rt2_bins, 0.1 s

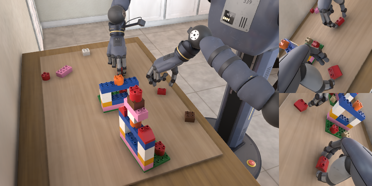R 449 -261 29, 0 0 -100, 55 84 0, 40, tips 15 19 124, 24 73 125, 6 74 125, -10 40 66, -21 39 59. L 400 -57 59, 0 0 -100, -72 69 0, 44, tips 15 -17 124, 23 -76 125, 6 -76 125, -10 -40 66, -21 -39 59. Base. Camera 902 474 576, -47 -63 -62, -81 59 1

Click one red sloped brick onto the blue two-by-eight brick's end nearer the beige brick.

0 128 128 128 128 128 128 170 128 129 128 128 126 128 128 126 128 128 128 128 128 128 128 128 128 128 128 128 128 139 128 128 128 128 128 128 128 128 128 128 128 128 128 128 128 128 128 128
